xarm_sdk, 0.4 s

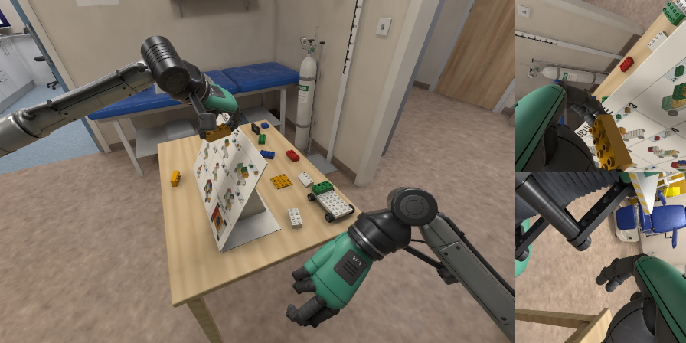R 331 19 143, 14 45 -88, -96 30 0, 76, tips 15 1 124, 24 92 125, 6 92 125, -10 40 66, -21 39 60. L 563 298 304, 27 42 -87, -83 55 1, 58, tips 15 -8 124, 24 -80 125, 7 -80 125, -10 -42 56, -22 -42 51. Base. Head 20 32. Camera 144 31 558, 72 29 -63, 34 -94 -5
right.set_servo_cartesian([330.8, 19.4, 143.0, -179.7, 28.1, -107.0])
right.set_gripper_position(671)
right.move_thumb(14.5, 1.1, 123.9)
right.move_index(23.8, 92.1, 125.2)
right.move_middle(6.1, 91.7, 125.2)
right.move_ring(-9.5, 40.1, 66.2)
right.move_little(-21.5, 39.3, 59.6)
left.set_servo_cartesian([563.4, 297.9, 304.1, 179.3, 29.7, -123.9])
left.set_gripper_position(511)
left.move_thumb(15.2, -7.7, 124.4)
left.move_index(23.5, -80.4, 125.0)
left.move_middle(6.7, -80.3, 125.1)
left.move_ring(-9.9, -42.5, 55.7)
left.move_little(-22.0, -41.7, 50.7)
base.move(0.0, 0.0, 0.0)
head.move(20.0, 31.5)

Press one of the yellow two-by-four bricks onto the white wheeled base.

right.set_servo_cartesian([330.9, 19.3, 143.4, -179.7, 28.2, -107.0])
right.set_gripper_position(673)
right.move_thumb(14.6, 1.2, 123.9)
right.move_index(23.9, 92.3, 125.2)
right.move_middle(6.1, 92.4, 125.1)
right.move_ring(-9.5, 40.1, 66.4)
right.move_little(-21.4, 39.6, 58.9)
left.set_servo_cartesian([598.4, 204.4, 312.4, 179.5, 30.0, -127.1])
left.set_gripper_position(378)
left.move_thumb(16.5, -37.9, 119.6)
left.move_index(22.4, -65.4, 123.0)
left.move_middle(5.5, -64.2, 121.3)
left.move_ring(-10.1, -42.7, 55.6)
left.move_little(-21.6, -41.7, 50.6)
base.move(0.0, -0.1, 0.0)
head.move(19.9, 31.6)
